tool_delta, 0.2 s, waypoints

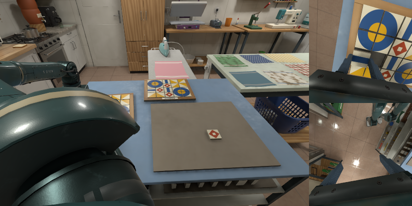R 437 166 -239, 0 100 0, -58 0 82, 110. L -362 453 539, -1 100 -1, 99 1 14, 48. Base. Head 55 38. Camera 1407, 0 61 79, 100 0 0

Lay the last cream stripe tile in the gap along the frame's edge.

R500500500 L501500510500500500492 B500500500 E500500
